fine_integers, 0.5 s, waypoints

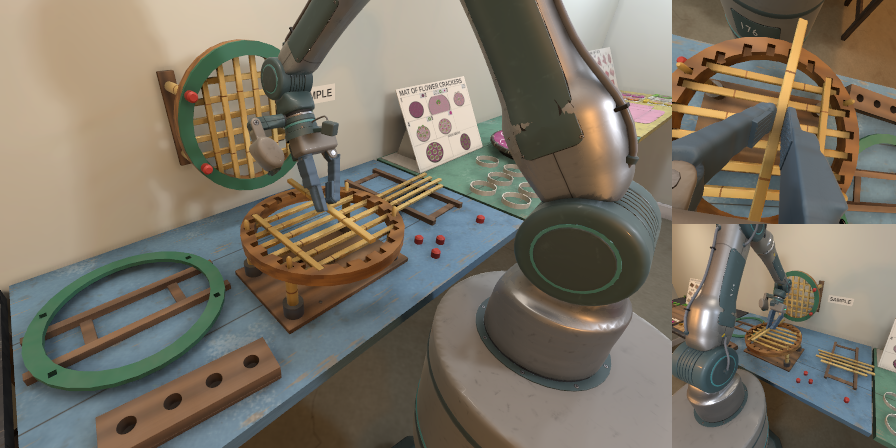R 419 134 183, -51 0 -86, -4 100 2, 12. Base. Camera -92 427 516, 71 -45 -54, -53 -85 0
41933,13380,18263,576,-26055,-101,1153,0,0,0

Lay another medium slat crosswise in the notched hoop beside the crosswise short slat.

43355,18694,15068,1603,-26036,86,0,5,-5,2
